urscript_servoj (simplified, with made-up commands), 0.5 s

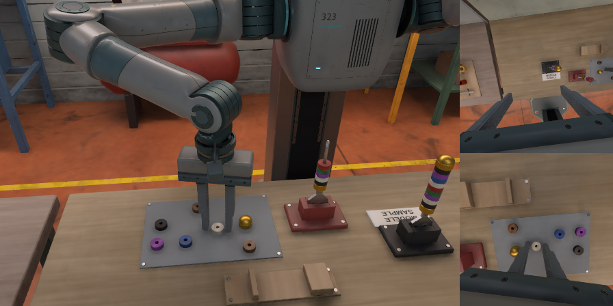R joints 103 65 -110 119 -90 80 -112, 503 -371 782, 0 0 -100, -25 -97 0, 34. L joints 122 28 -89 97 -59 102 -108, 533 111 1103, 0 0 -100, 0 -100 0, 128. Torso joints 550. Camera 1049 -417 1333, -81 10 -57, 13 99 0
right: servoj([1.7959, 1.1410, -1.9207, 2.0852, -1.5645, 1.3974, -1.9618])
right: rq_move(187)
left: servoj([2.1343, 0.4915, -1.5529, 1.6862, -1.0373, 1.7838, -1.8837])
left: rq_move(0)
set_torso([0.550])

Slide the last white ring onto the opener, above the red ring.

right: servoj([1.7824, 1.1401, -1.9237, 2.0837, -1.5760, 1.3858, -1.9602])
